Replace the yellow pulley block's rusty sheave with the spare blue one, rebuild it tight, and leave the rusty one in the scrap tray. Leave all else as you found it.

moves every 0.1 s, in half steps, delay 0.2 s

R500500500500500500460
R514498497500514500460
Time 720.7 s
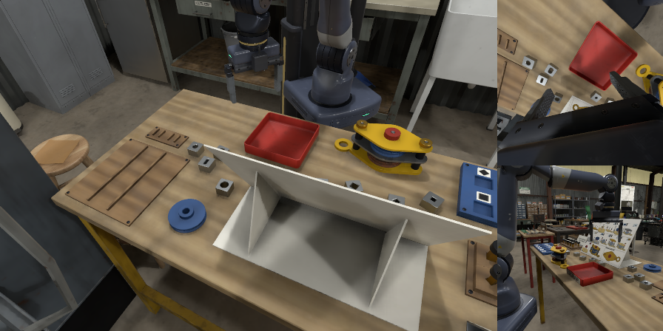C545 R499609419501600500593499536110e551537484

R536494492499538502460
R565490488499566502460
R590490483500590500466
R602488479498604499500
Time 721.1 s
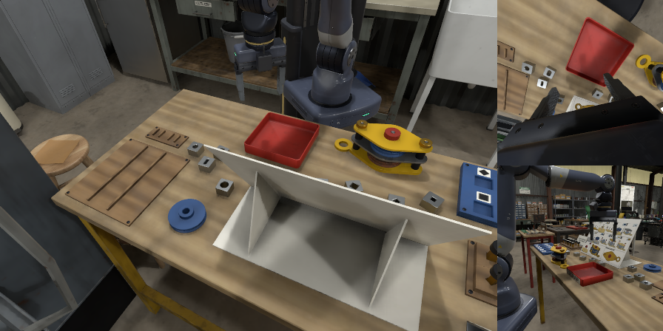C545 R504608418500600500599500517084e553536484

R605488478498608499500
R604488480498610499500
R600488479498606499500
R602488479499606497500
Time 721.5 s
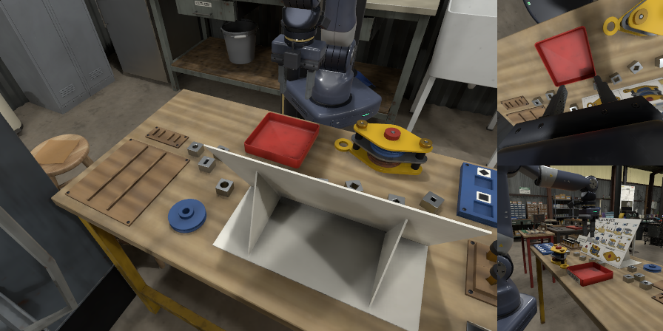C545 R525606413499600500583500444055e560534489

R600488479499604497500
R601490477498606499500
R600492479498606499500
R600496479497606498500
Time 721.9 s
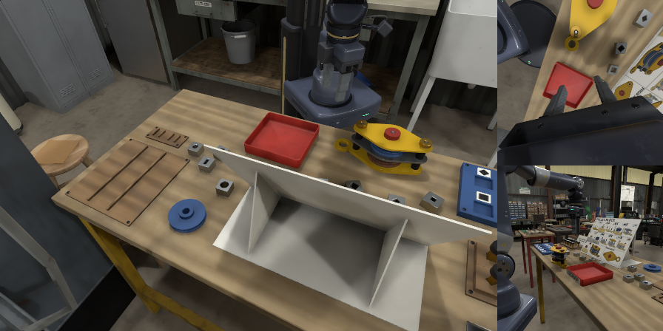C545 R547603408499600500519501402055e565534490

R601504477498606496500
R602512479499608497500
R591528481499606497500
R572548485498600499500
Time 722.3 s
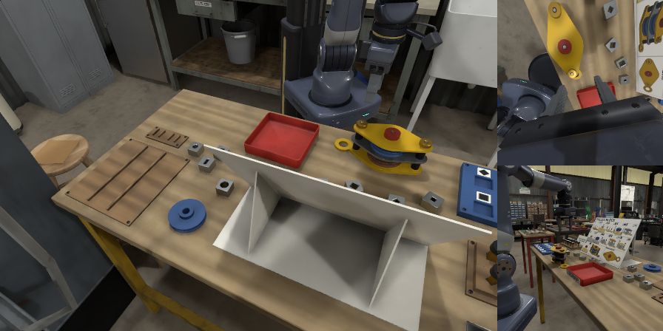C545 R569604404500600500443500418055e568534488

R544554491498572499500
R518544495498530499500
R501526498499508497500
R497510501
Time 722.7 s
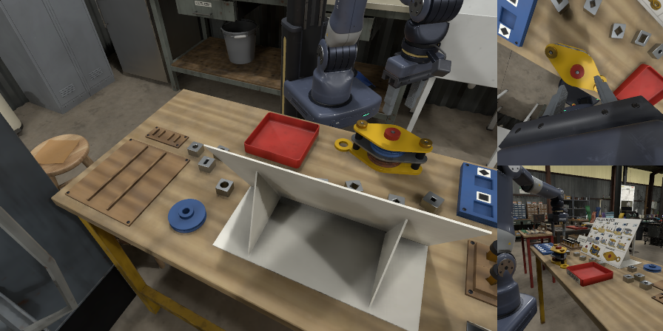C545 R582613401499600500406499465055e571535483

hold
hold
hold
hold
hold
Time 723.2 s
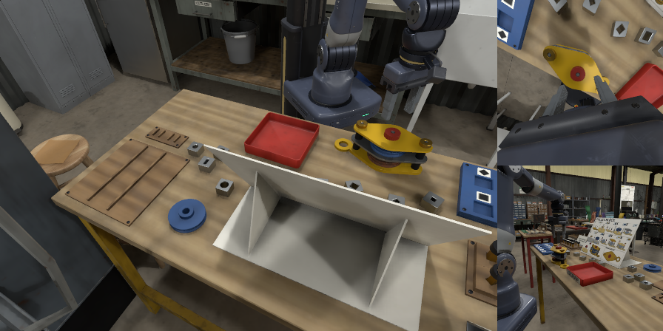C545 R582615401500600500406500466055e571535482

R504520501500498500493
R506542502
R507560500
R504564501499498502500
R502554501
R501534503
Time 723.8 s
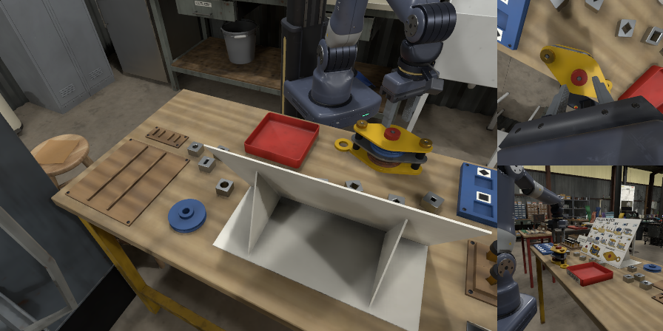C545 R583623401500600500406500465048e572536480

hold
R500504500
hold
hold
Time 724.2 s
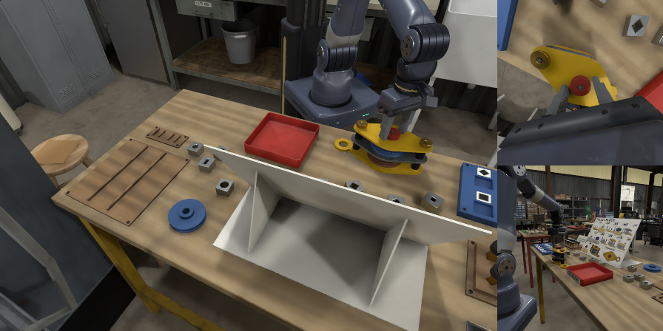C545 R584631401500600500407500464048e573537477

R499498502500500500460
R499498502500500500460
R499498502500500500460
R499500502501500498490
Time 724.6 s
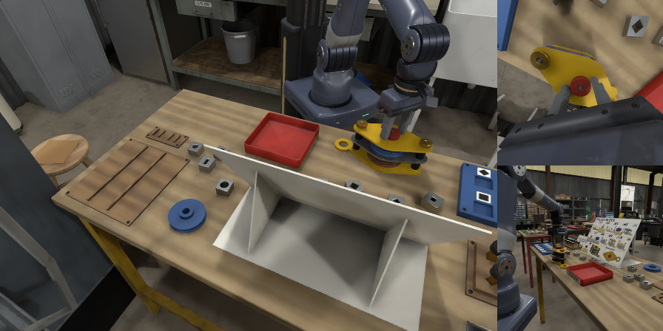C545 R584631401499600500407499464039e573537477

R499500502501492498490
R500500500500450500490
R500498500500404500500
R500498500502384501500
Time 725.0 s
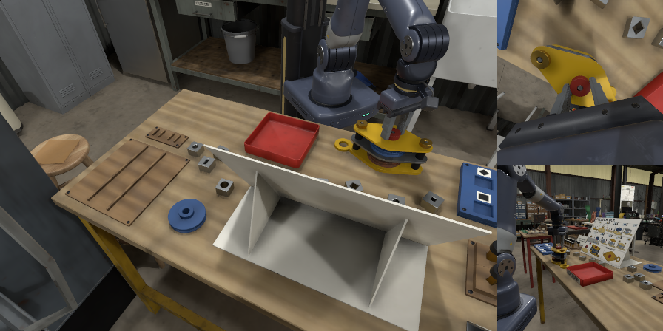C545 R584631401500600500409500458037e573537477

R500498500502380501500
R500498500500380500500
R500498500500380500500
R500498500502382501500
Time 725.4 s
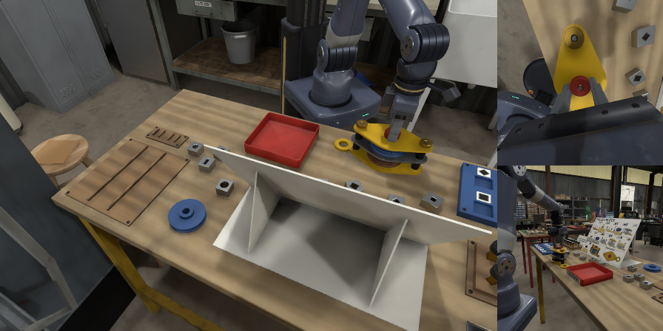C545 R584631401500600500472500404037e573537477

R500498500502382501500
R500498500502380501500
R500498500502380501500
R500498500501378503500
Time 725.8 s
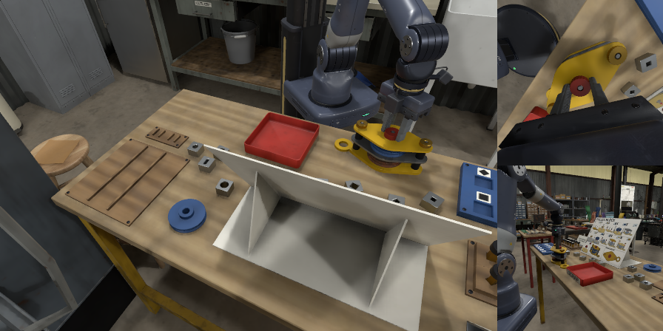C545 R584631401500600500557500418037e573537477

R500498500501378503500
R500498500501380503500
R500498500501380503500
R500498500501378503500
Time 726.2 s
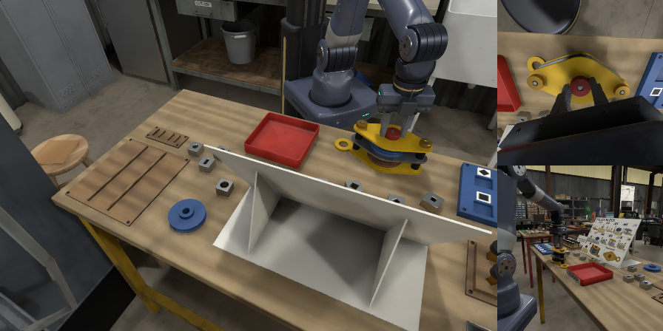C545 R584631401501600500600499494037e572537477

R501498498501378503500
R501498498499380502500
R501498498499378502500
R501498498499380502500
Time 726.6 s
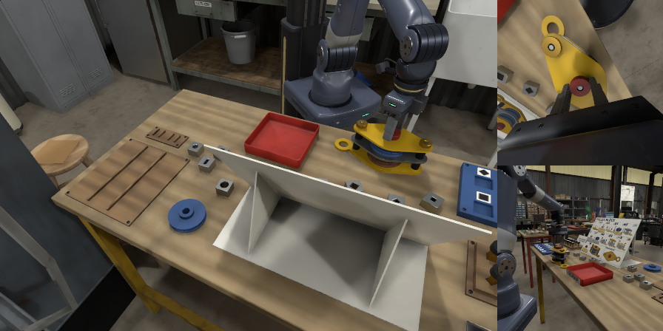C545 R584631401500600501557499582037e573537477

R501498498499378502500
R502498501500380500500
R502498501500380500500
R502498501500380500500
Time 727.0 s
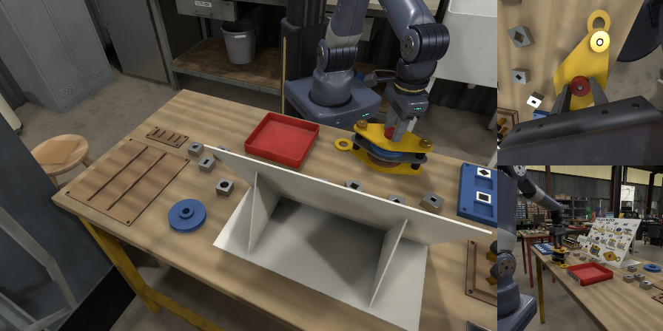C545 R584631401500600501483499599037e573537477

R502498501500380500500
R502498501500378500500
R502498501500386500500
R502498501500430500500
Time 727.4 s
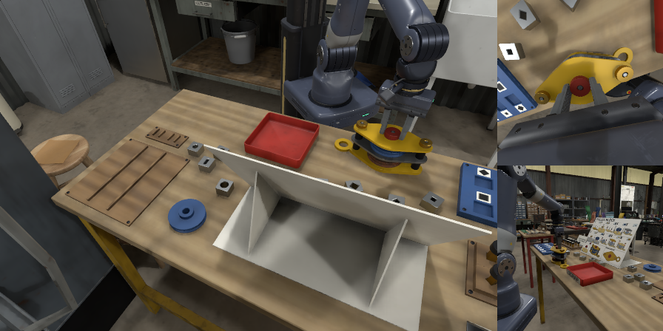C545 R584631401500600500407500537037e573537477

hold
R500500500500496500500
hold
hold
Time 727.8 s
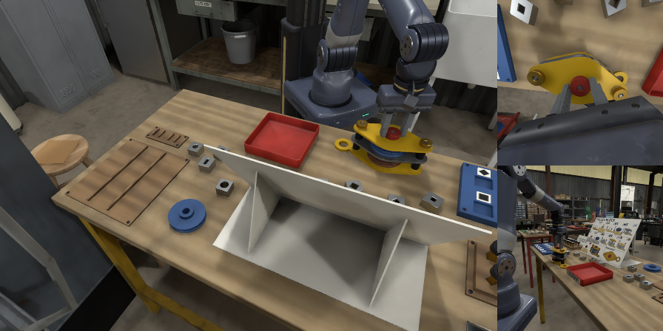C545 R584631401500600500400500507037e573537477

R502500501500550500514
R502500501500600500509
R499498502500618500500
R497498501500622500500
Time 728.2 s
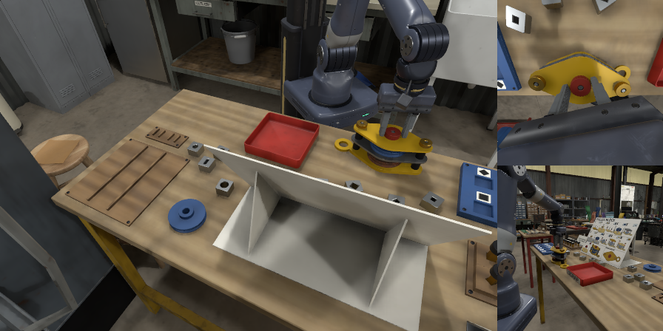C545 R584631401500600500409500541048e573537477

R497500501498622499500
R500500500498620499500
R499498502500620500500
R499498502500622500500
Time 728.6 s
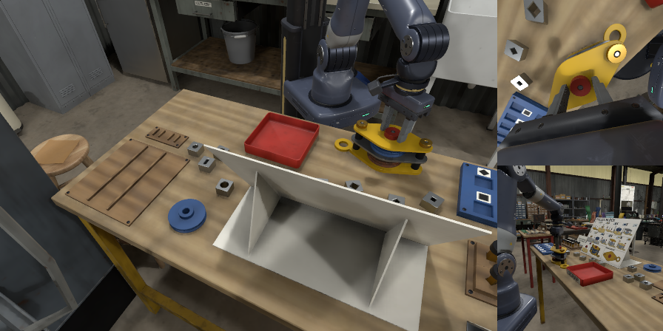C545 R584631401500600500465500594046e573537477

R500500500498620499500
R500500500499620497500
R499500502499622497500
R499500502500622500500
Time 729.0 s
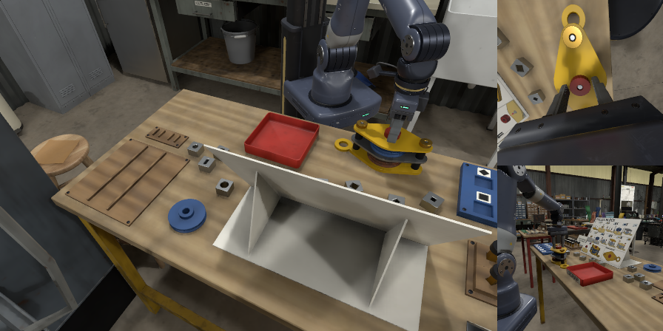C545 R584631401500600500551501586046e573537477

R499498502500620500500
R500498500498618499500
R500500500498620499500
R499500502499622497500
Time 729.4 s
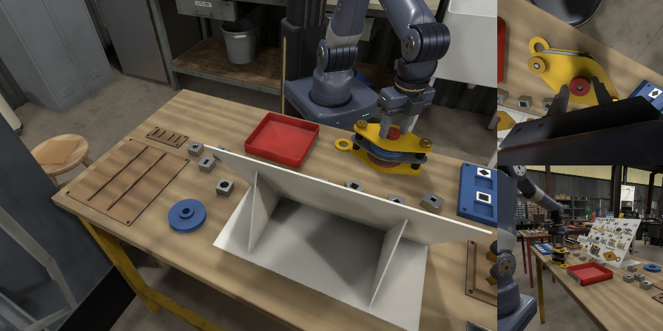C545 R584631401500600500599500513046e573537477

R499500502499622497500
R499498502498622499500
R500498500500618500500
R500498500500620500500
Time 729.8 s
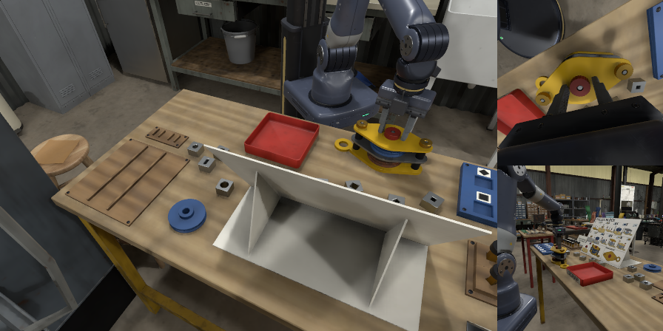C545 R584631401500600500571500430046e573537477

R500500500498622499500
R499500502498618499500
R499500502499618497500
R498500499498622499500
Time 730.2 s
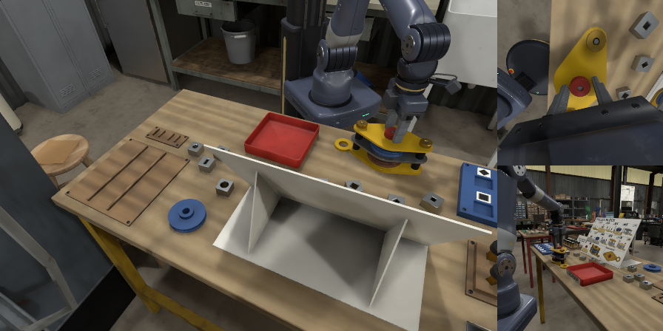C545 R584631401500600500490500401046e573537477

R500500500498622499500
R499498502500614500500
R499498502500568500500
R500500500500526500500
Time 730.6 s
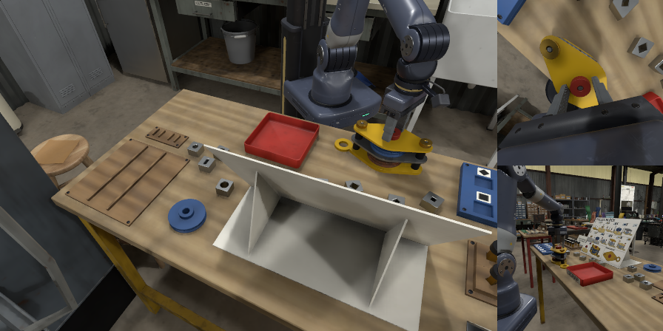C545 R584631401500600500416500446046e573537477

hold
hold
R499498502500448500460
R499498502500398500460
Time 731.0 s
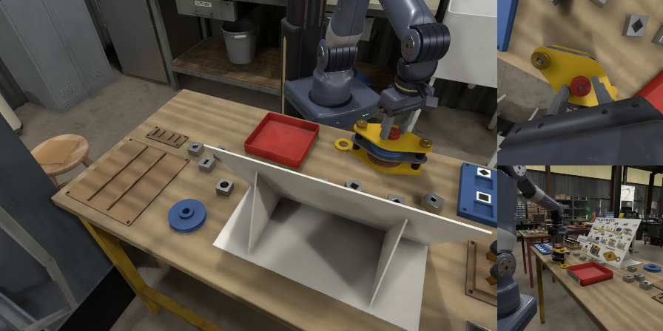C545 R584631401500600500406500465046e573537477

R499498502500380500460
R500498500500378500500
R500498500502378501500
R500498500502380501500
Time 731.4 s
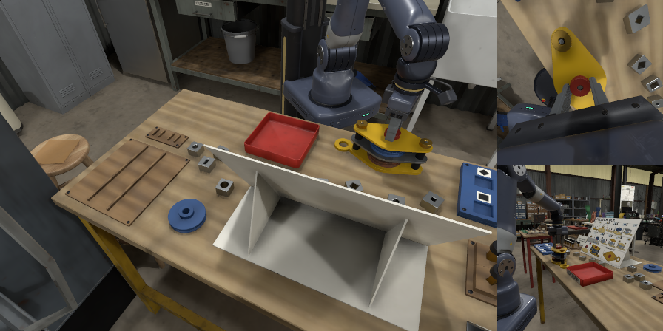C545 R584631401500600500462500408037e573537477

R500498500500378500500
R500498500500380500500
R500498500502380501500
R500498500501380503500
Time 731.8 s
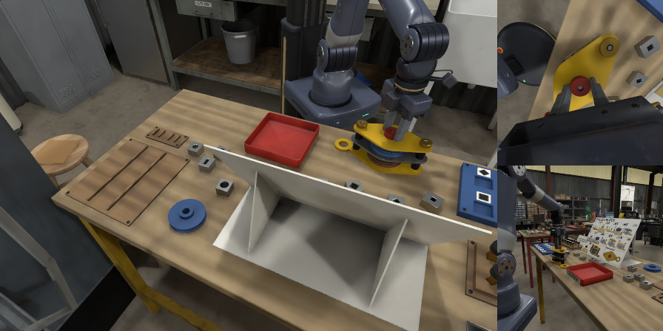C545 R584631401500600500538500408037e573537477

R500498500501378503500
R500498500501380503500
R500498500501380503500
R500498500501380503500
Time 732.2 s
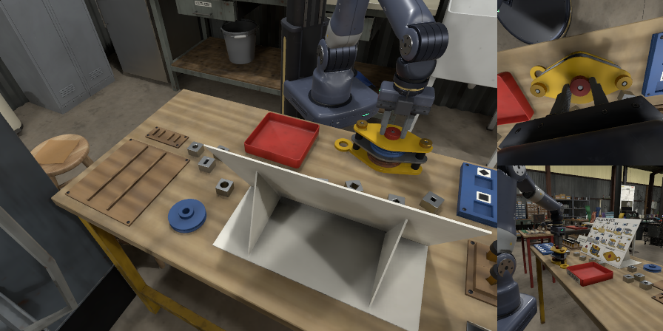C545 R584631401501600500596499473037e572537478

R500498500501380503500
R500498500501378503500
R500498500501380503500
R500498500498378503500
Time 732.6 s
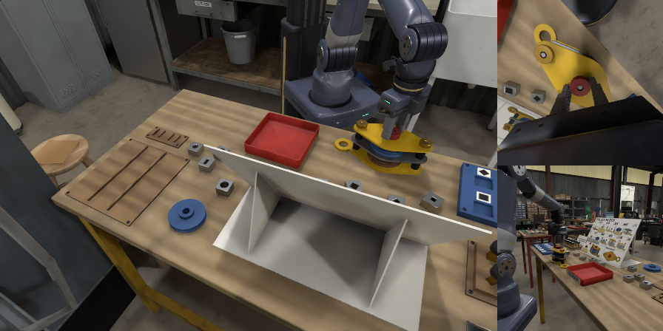C545 R584631401501600500575499567037e572537477

R500498500499380502500
R500500500499378502500
R500500500499378502500
R500500500499380502500
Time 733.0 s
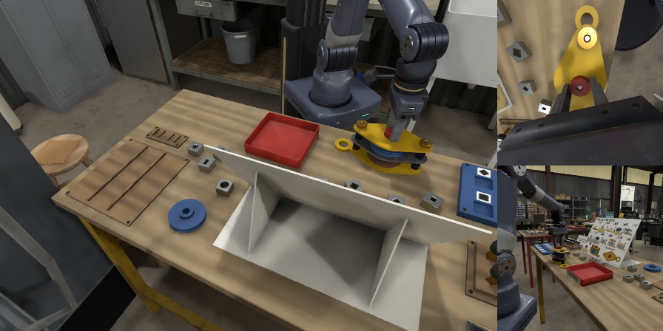C545 R584631401500600501505499600037e572537477

R500500500499380502500
R500500500499380502500
R500500500500380500500
R500500500500388500500
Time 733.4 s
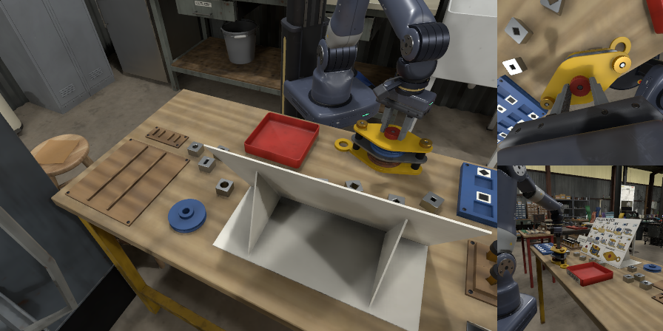C545 R584631401500600500425500566037e573537477

R500500500500428500500
hold
hold
hold
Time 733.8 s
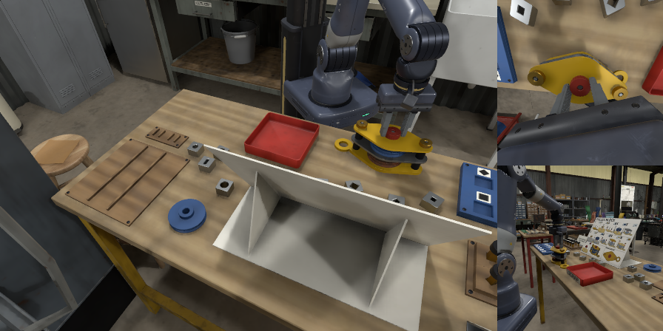C545 R584631401500600500400500507037e572537477

R500500500500550500514
R500500500500600500509
R500500500500620500500
R499498502500622500500
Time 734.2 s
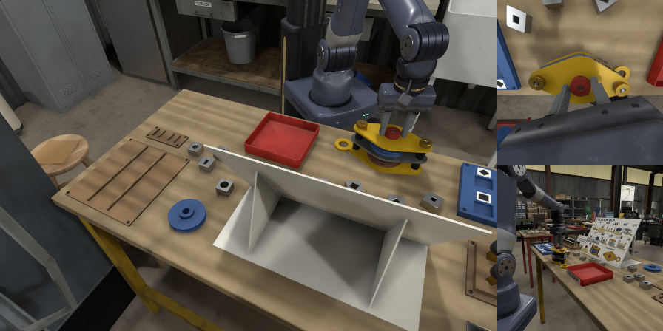C545 R584631401500600500405500531046e572537477

R499498502498620499500
R499498502498620499500
R499500502500622500500
R500500500501620498500
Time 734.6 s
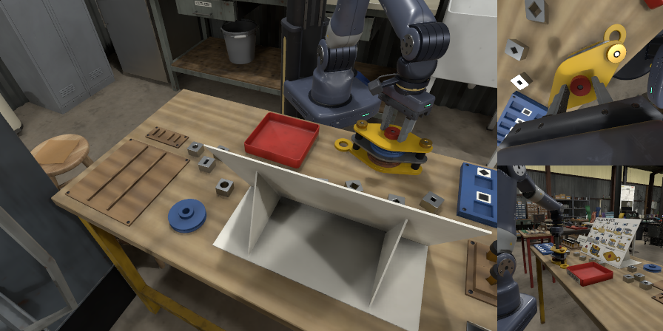C545 R584631401500600500465500594046e573537477

R500500500498622499500
R499498502498620499500
R499498502498622499500
R499500502501618498500
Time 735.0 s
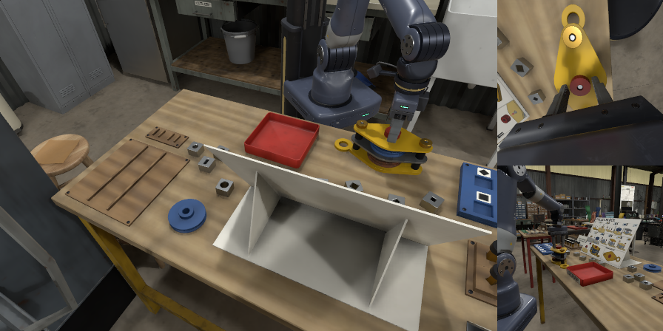C545 R584631401500600500553500585046e573537477

R500500500501620498500
R500500500498620499500
R499500502498620499500
R499498502498622499500
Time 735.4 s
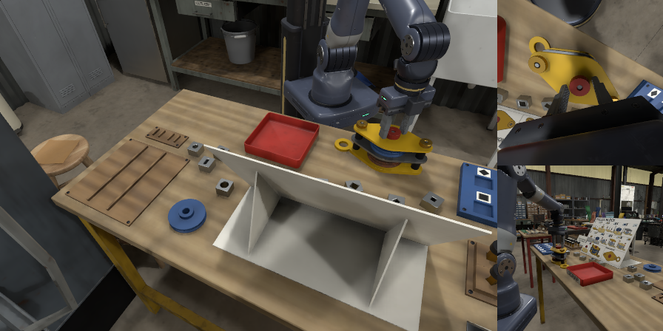C545 R584631401500600500599500513046e573537477

R498498499501622498500
R500498500501620498500
R499500502498620499500
R499500502498620499500
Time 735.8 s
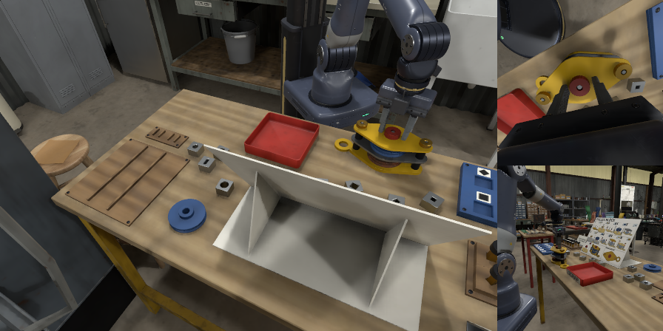C545 R584631401500600501563500422046e573537477

R499500502498618499500
R500500500500620500500
R500498500500622500500
R500498500498620499500
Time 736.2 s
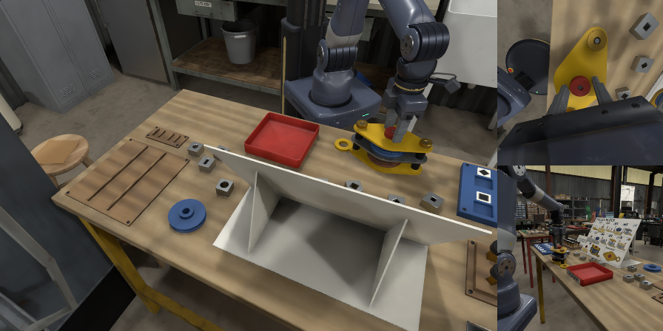C545 R584631401500600500490500401046e573537477

R499500502498622499500
R499500502498612499500
R499500502500568500500
R499498502500526500500
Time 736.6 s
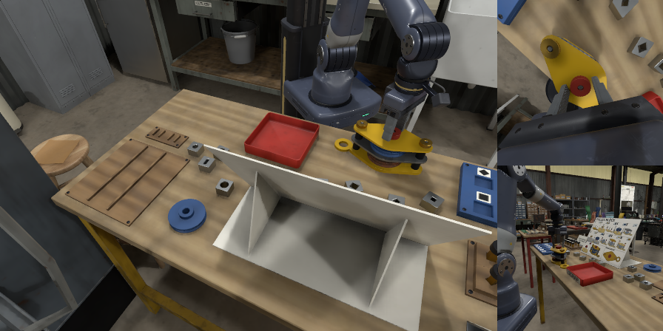C545 R584631401500600500416500446046e573537477

hold
hold
R500500500500448500460
R500500500500400500460
